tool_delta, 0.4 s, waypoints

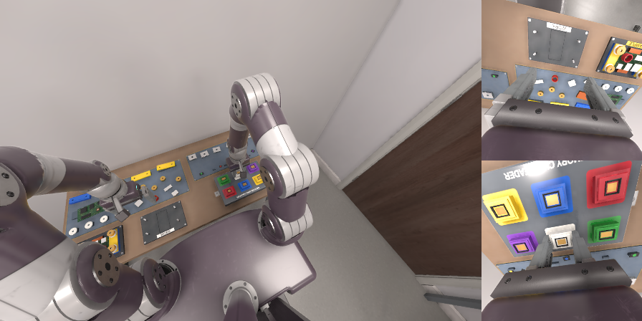R -11 701 392, 1 100 1, -90 1 -43, 39. L -366 580 190, 0 100 0, -90 0 -43, 94. Base. Camera 744, 0 84 55, 100 0 0

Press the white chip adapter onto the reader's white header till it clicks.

R500500513499501499489 L499500500500501500500 B500500500
